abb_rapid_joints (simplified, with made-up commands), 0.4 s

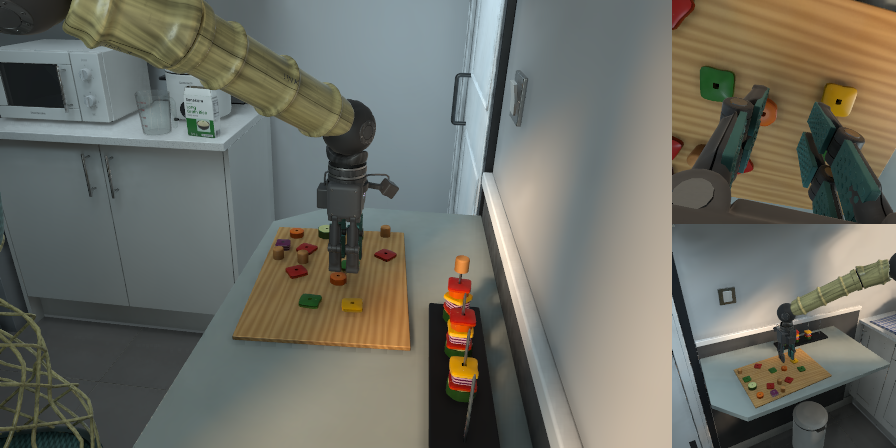R joints 123 33 36 89 -58 -60 55, 834 -278 75, 0 0 -100, -37 -93 0, 39. Torso joints 685. Camera 637 -1072 525, 20 88 -43, 98 -22 1
MoveAbsJ [122.7,33.2,36.0,88.8,-57.6,-60.1,55.1], v10, fine, tool0;
g_MoveTo 38.6;
Set_torso [684.9];

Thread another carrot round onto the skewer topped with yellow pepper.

MoveAbsJ [121.8,31.8,36.2,90.3,-58.2,-58.2,57.7], v80, fine, tool0;
